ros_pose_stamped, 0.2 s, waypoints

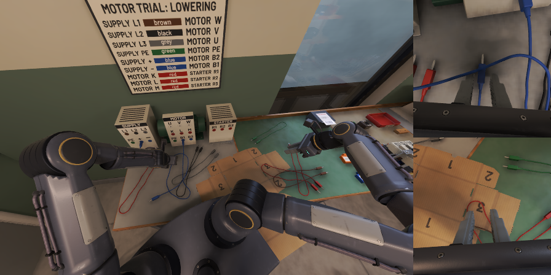R 138 -561 204, 45 13 -88, 27 -96 0, 24. L 484 -75 32, 37 -29 -88, -63 -78 0, 24. Base. Head -31 52. Camera 36 -42 749, 53 -32 -78, -52 -85 0
right_pose: {position: {x: 0.1383, y: -0.5613, z: 0.2043}, orientation: {x: -0.961, y: -0.133, z: -0.239, w: 0.033}}
right_gripper: {position: 0.0240}
left_pose: {position: {x: 0.4843, y: -0.0745, z: 0.0323}, orientation: {x: 0.915, y: -0.323, z: 0.228, w: 0.079}}
left_gripper: {position: 0.0242}
base: {forward: 0.0000, left: 0.0000, turn_left: 0.000}
head: {pan: -0.550, tilt: 0.899}

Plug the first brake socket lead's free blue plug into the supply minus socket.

right_pose: {position: {x: 0.1382, y: -0.5615, z: 0.2042}, orientation: {x: -0.961, y: -0.133, z: -0.240, w: 0.033}}
left_pose: {position: {x: 0.4895, y: -0.0794, z: 0.0310}, orientation: {x: 0.915, y: -0.323, z: 0.231, w: 0.079}}
left_gripper: {position: 0.0212}
base: {forward: 0.0001, left: -0.0001, turn_left: 0.000}
